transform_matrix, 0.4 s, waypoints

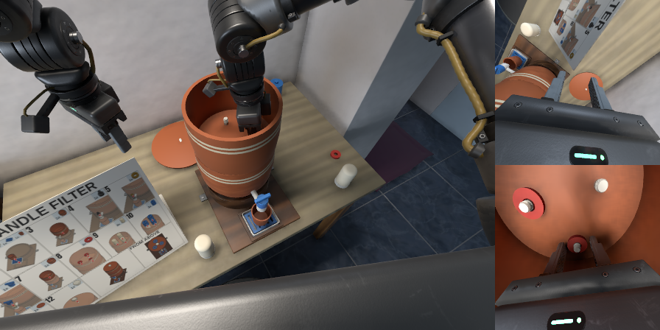R 503 -78 255, -3 -14 -99, 99 -17 0, 45. L 460 220 332, 0 0 -100, 64 76 0, 45. Base. Head -7 57. Camera 119 -9 717, 54 -7 -84, -13 -99 0
right matrix: 0.168 0.985 -0.025 0.503 0.976 -0.170 -0.135 -0.078 -0.138 -0.002 -0.990 0.255; gripper: 0.045
left matrix: -0.765 0.644 -0.004 0.460 0.644 0.765 0.005 0.220 0.006 0.001 -1.000 0.332; gripper: 0.045
base: 0.000 0.000 0.000
head: -0.131 1.000

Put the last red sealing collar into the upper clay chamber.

right matrix: 0.181 0.983 -0.027 0.503 0.974 -0.183 -0.131 -0.079 -0.134 -0.003 -0.991 0.295; gripper: 0.056
